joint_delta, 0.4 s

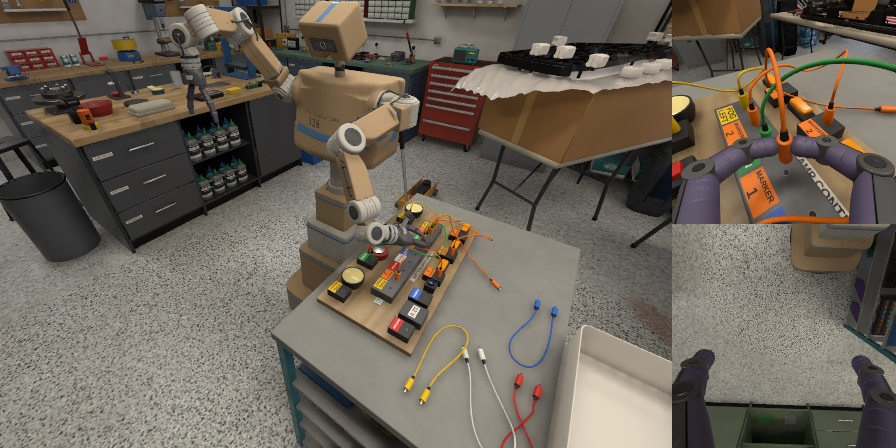R joints 147 10 -145 67 -85 63 31, 431 -291 1221, 2 0 -100, 0 100 0, 126, tips 0 -74 146, 0 74 147. L joints 89 -11 134 82 16 69 58, 218 501 923, -82 44 -37, 47 88 0, 7, tips 0 13 130, 0 -11 131. Torso joints 526. Base. Camera 1007 725 1551, -64 -48 -60, -60 80 0

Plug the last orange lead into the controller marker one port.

Ri500500500 L492505504487500507501493t500490494i500516490 B500500500
